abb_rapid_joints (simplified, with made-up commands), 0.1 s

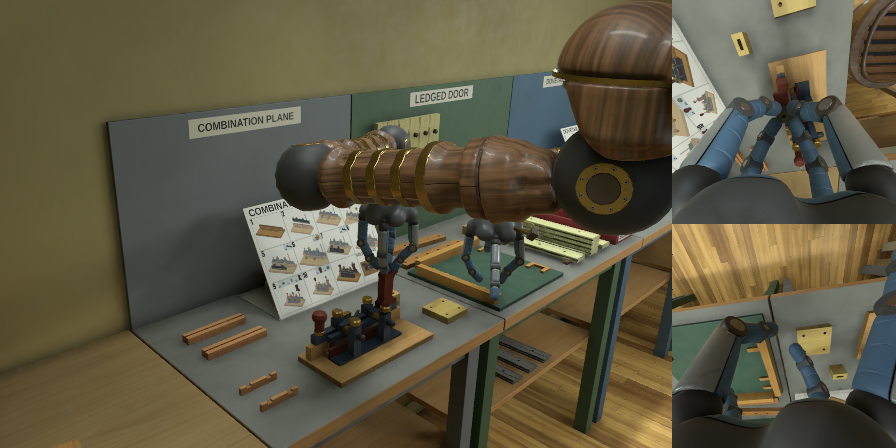R joints 55 75 -99 109 72 -87 12, 629 -255 113, 0 0 -100, 72 69 0, 30, tips 0 -25 179, 147 0 157, 0 25 179, -146 0 157. L joints 20 80 -92 84 80 -87 104, 730 0 174, 0 0 -100, -77 -64 0, 19, tips 0 19 179, 18 0 178, -1 -19 178, -20 0 179. Torso joints 395. Base. Camera -248 854 728, 76 -55 -33, -58 -81 1
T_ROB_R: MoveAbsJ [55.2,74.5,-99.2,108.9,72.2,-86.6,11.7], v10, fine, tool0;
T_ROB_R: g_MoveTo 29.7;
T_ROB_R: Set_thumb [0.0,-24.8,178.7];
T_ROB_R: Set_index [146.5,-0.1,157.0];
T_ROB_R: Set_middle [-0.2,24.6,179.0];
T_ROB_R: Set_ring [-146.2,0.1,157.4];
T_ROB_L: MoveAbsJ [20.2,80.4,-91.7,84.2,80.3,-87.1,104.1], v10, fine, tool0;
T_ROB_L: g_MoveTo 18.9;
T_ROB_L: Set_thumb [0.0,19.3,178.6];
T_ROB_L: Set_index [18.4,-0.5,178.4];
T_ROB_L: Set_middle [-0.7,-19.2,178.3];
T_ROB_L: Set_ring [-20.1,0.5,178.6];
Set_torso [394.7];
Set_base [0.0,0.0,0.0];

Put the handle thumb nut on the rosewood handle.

T_ROB_R: g_MoveTo 29.3;
T_ROB_R: Set_thumb [0.0,-25.1,178.7];
T_ROB_R: Set_index [147.1,-0.1,156.4];
T_ROB_R: Set_middle [-0.2,24.3,179.0];
T_ROB_R: Set_ring [-145.8,0.0,157.5];
T_ROB_L: MoveAbsJ [20.2,80.4,-91.8,84.2,80.2,-87.1,104.2], v10, fine, tool0;
T_ROB_L: g_MoveTo 22.0;
T_ROB_L: Set_thumb [0.0,21.3,178.5];
T_ROB_L: Set_index [20.6,-0.7,178.6];
T_ROB_L: Set_middle [-0.7,-20.2,178.4];
T_ROB_L: Set_ring [-22.2,0.4,178.7];
Set_base [0.1,0.1,0.0];
